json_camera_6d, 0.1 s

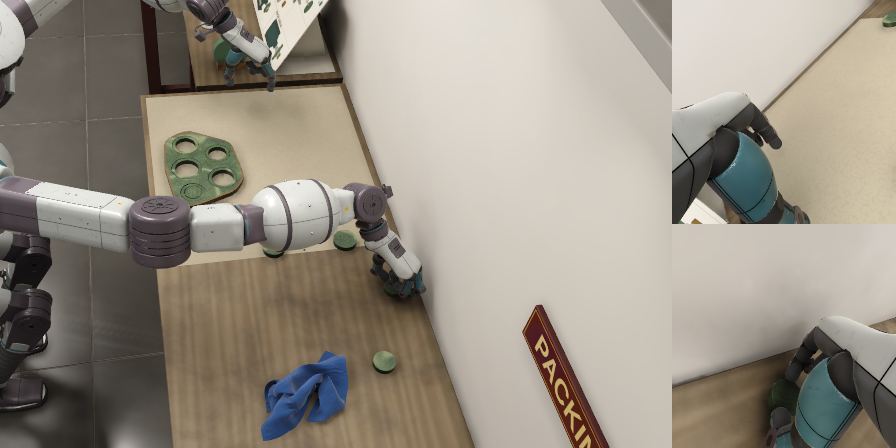R 137 150 1818, -10 66 74, 76 53 -37, 23, tips 25 27 134, 25 86 136, 9 54 87. L -230 -380 2087, -10 66 75, -99 -14 0, 59, tips 22 -4 154, 21 -112 154, 8 -54 93. Base. Camera 1456, 10 -66 -75
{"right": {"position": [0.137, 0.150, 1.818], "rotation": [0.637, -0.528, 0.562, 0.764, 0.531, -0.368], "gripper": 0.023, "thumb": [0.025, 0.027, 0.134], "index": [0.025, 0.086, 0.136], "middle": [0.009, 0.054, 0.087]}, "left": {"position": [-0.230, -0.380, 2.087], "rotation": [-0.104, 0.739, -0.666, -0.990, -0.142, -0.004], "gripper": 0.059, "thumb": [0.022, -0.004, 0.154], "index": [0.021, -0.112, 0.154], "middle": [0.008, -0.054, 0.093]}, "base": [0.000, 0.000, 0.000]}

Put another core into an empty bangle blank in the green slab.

{"right": {"position": [0.120, 0.126, 1.815], "rotation": [0.583, -0.564, 0.586, 0.806, 0.492, -0.328], "gripper": 0.008, "thumb": [0.025, 0.034, 0.131], "index": [0.027, 0.075, 0.132], "middle": [0.009, 0.054, 0.085]}, "left": {"position": [-0.230, -0.380, 2.086], "rotation": [-0.104, 0.739, -0.665, -0.990, -0.142, -0.004], "gripper": 0.059, "thumb": [0.022, -0.004, 0.154], "index": [0.021, -0.113, 0.155], "middle": [0.008, -0.054, 0.092]}, "base": [0.000, 0.000, 0.000]}
